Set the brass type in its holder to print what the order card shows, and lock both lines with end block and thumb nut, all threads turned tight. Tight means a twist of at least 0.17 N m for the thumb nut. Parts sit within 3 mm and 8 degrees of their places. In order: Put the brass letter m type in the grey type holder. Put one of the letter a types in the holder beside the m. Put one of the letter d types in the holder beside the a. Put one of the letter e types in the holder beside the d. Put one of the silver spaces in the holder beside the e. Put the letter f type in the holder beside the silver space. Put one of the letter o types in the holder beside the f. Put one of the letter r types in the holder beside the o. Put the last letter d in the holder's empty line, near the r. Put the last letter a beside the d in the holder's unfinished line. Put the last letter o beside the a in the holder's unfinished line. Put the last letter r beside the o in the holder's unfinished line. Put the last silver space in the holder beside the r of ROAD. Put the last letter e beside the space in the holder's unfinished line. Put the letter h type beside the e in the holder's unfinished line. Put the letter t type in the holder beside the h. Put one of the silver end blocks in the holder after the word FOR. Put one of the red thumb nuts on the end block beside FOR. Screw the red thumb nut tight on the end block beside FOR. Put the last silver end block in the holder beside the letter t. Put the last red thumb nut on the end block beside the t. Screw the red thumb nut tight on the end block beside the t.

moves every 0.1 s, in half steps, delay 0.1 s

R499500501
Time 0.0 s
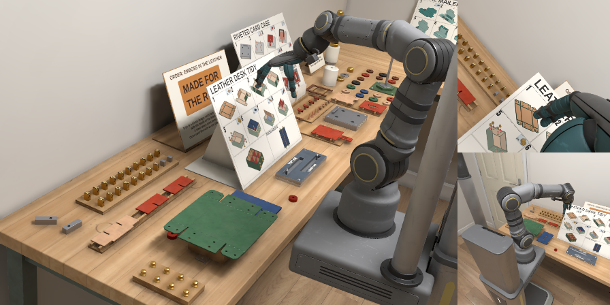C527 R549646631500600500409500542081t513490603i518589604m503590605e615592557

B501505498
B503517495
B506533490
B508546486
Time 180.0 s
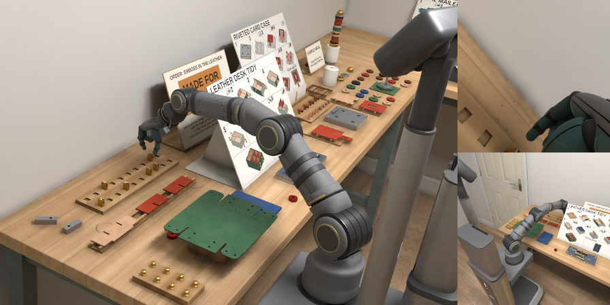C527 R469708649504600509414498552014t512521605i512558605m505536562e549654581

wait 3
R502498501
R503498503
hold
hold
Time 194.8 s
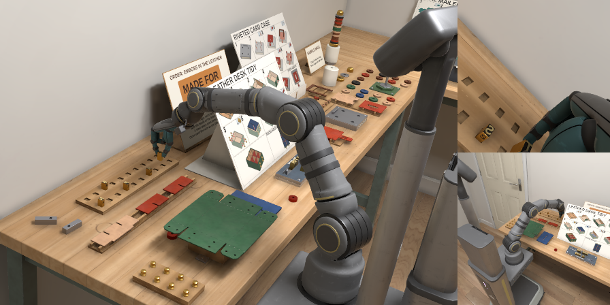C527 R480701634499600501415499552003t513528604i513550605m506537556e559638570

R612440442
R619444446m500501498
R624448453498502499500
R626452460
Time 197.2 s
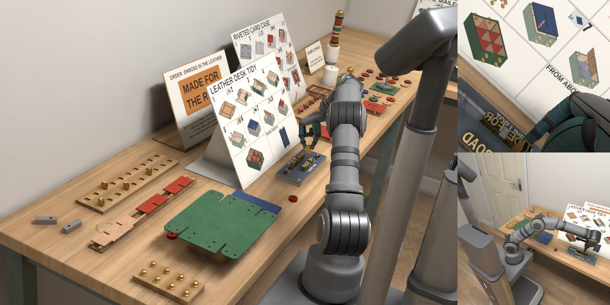C527 R586701669511598486415517551003t513528604i513550605m506538553e588645589

R514520512500500497500t502510497
hold
hold
hold
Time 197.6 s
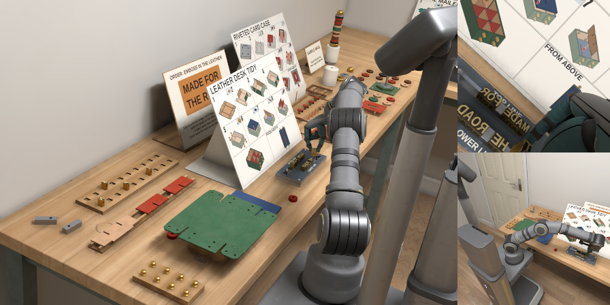C527 R590705672513598485416519551003t513528604i513550605m506538553e590650593

hold
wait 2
R497498497
hold
hold
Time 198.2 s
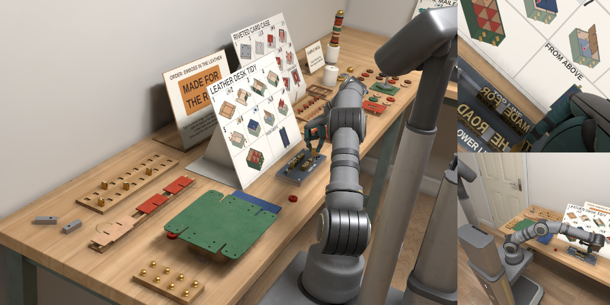C527 R590705672513598485416519551003t514528604i513550605m506538553e589649593

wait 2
R500510500
R500522500
R500528500
R499526502
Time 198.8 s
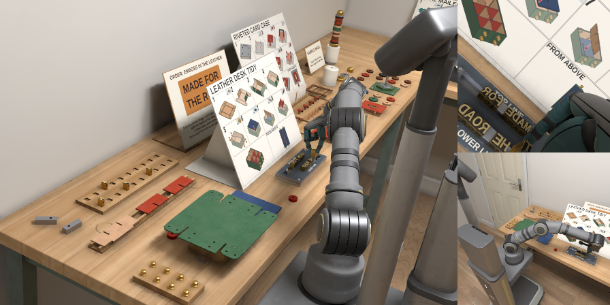C527 R590706672513598485416519551003t514528604i513550605m506538553e589649593

R496520502
R495514503
R492508504
R492504504503500500500
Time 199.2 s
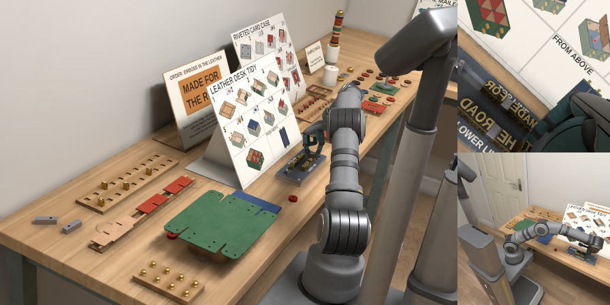C527 R590710672513598485416519551003t514528604i513550605m506538553e589650593

R496504499506500508500
R500504497511500517500
R505506494513500524500
R506508492515500526500
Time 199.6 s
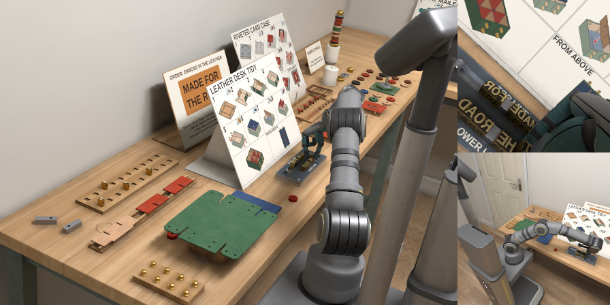C527 R589711672510599487415515551003t513527604i513549605m506538553e590649592

R505506491512500520500
R502504491508500515500
R500502494
hold
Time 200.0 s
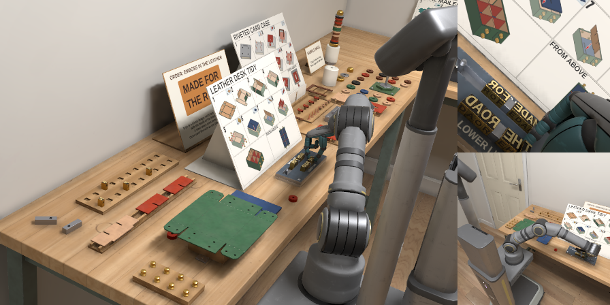C527 R590712671498600494414501551004t513527604i513549605m506538552e593647590

hold
hold
R498498499t501508498i501493498
Rt500503499i500498499
Rt500499500i500501500
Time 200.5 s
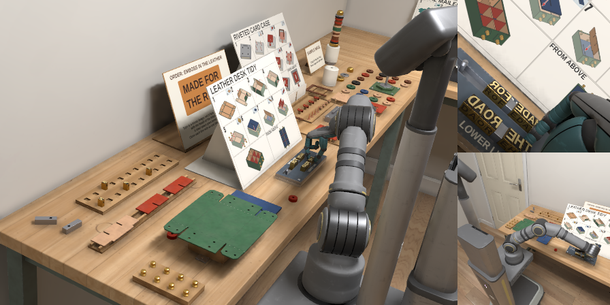C527 R590712671496600495414499551004t513527604i513549605m506538552e594646590

R499498502t500498500i500501500
R499498502t500498500i500501500
Rt501498500i500502500
Rt500495500i500506500m500500501
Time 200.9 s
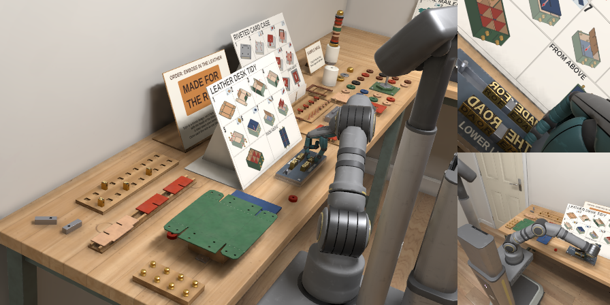C527 R590712671496600495414499551007t513525605i513551606m506538552e594646590

R498498499t500495500i500506500m500500502
R498490499501498498500t499497500m500499506
R498480499504498498500m500500505
R498460499505496497500m500500505
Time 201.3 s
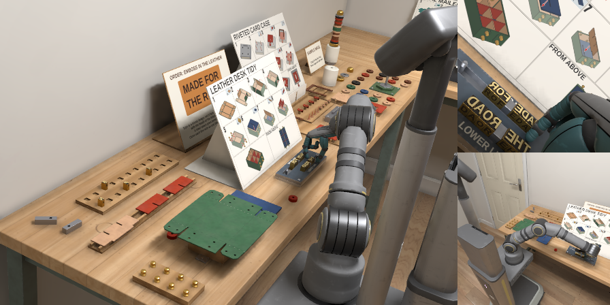C527 R590712671496600495414499551014t513521605i513557606m506537555e594646590

R498442499507496495500m500500504
R497428500507494495500m500499503
R498426499505496494500m500499503
R500446500504496495500
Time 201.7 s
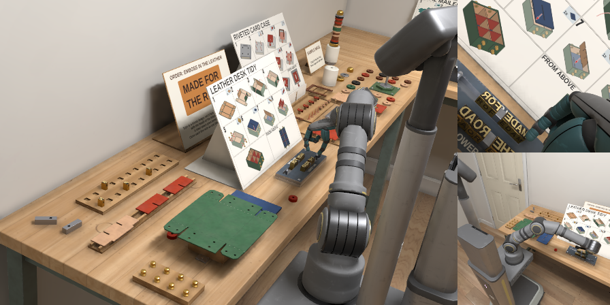C527 R589704671498600498413499549014t513520605i513558606m506537561e593644587

hold
hold
hold
hold
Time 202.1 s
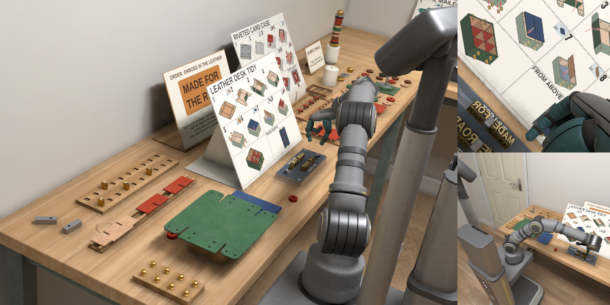C527 R590697671500600500412500548014t513520605i513558606m506536563e593642586

hold
Rt500497501i500505501m499500504
Rt500488501i500515501m499504518
Rt500477501i502521501m498523536
R497498500t500474498i503522499m497544537
Rt500480497i504517497m499544523
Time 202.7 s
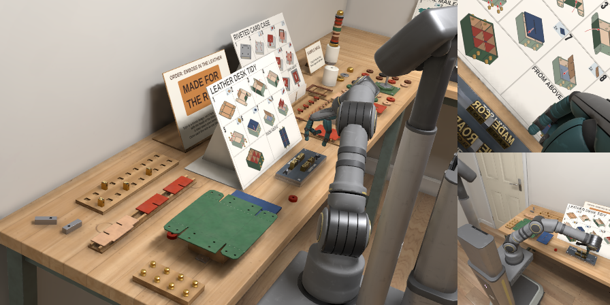C527 R590697671500600500412500548034t512509606i513572607m504540583e593642586

Rm501529507
Rm501517500
Ri501504499
R498500499t500503501i501499500m500497500
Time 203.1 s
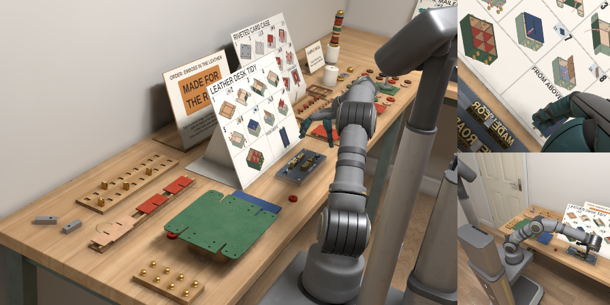C527 R589697671500600500412500548081t512490603i517585605m504585606e593642586

R491498489t500509501i500493500m500489500
R481494476t500511501i500488500m500489500
R467490459t500512501i500489500m500489500
R453486442500502500500t500511500i500489500m500488500
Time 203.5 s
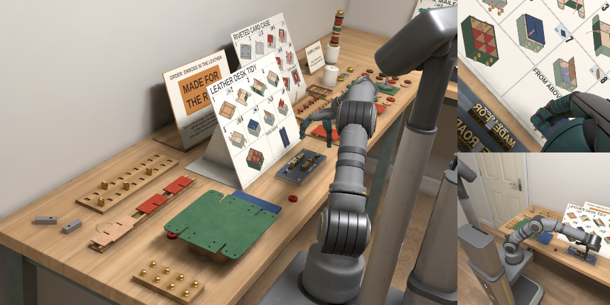C527 R589697670500600500412500548069t513497605i517579606m504579606e592641585

R436482424t500511500i500488500m500488500
R422480410t500510500i500489500m500488500
R411480401t500510500i500490500
R405482396500502500500t500510500i500495500m500494500
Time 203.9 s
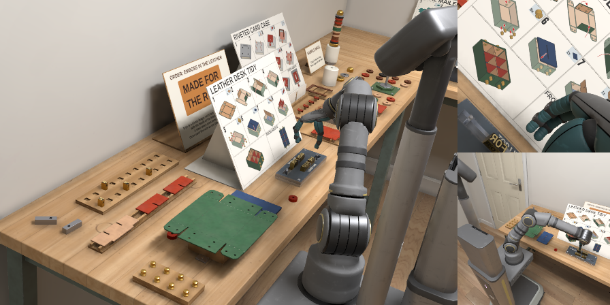C527 R580695659500600501413500549042t512510605i518565606m504565606e588632574

R401484398t500500499m500498499
R397486399t501505499i500494499m500495499
R394488402t500503500i500498500m500498500
R391490405t500504500i500498500m500499500
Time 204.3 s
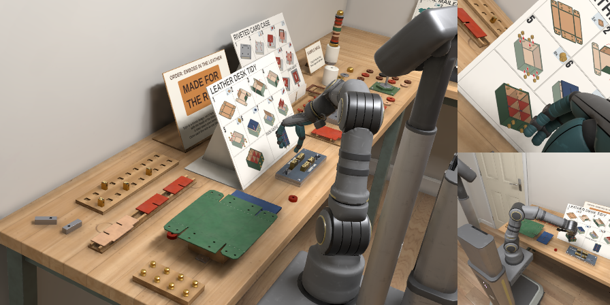C527 R564692642500600501413500550030t513517604i518558605m504559605e586625556

R390494407499502502500t500501500i500502500
R387496410t500501500i500501500
R386498412
R384498415
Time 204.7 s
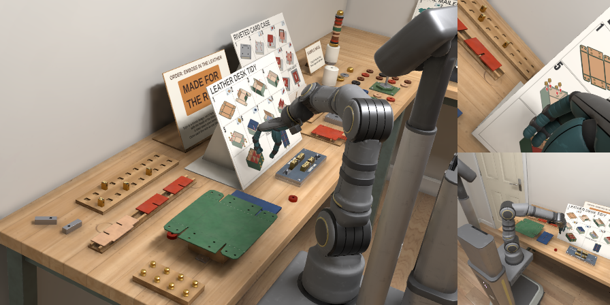C527 R547691627500600501414500551025t513520604i518558605m504558605e587623543

R382500416
R380500419
R378502421499502502500
R379504424
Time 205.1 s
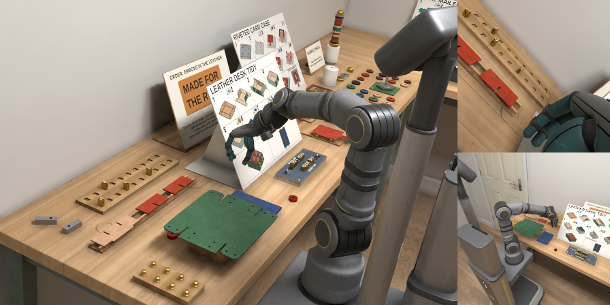C527 R528691614500600501414500551025t513521604i518558605m504558605e588624536

R377506425
R377506425500502500500
R375506425
R373508427
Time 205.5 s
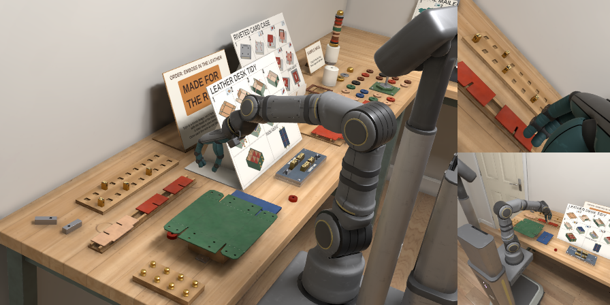C527 R508692601500600501414500552025t513521604i518558605m504558605e586624537

R372508428499502502500
R373508430
R372508431
R372510431
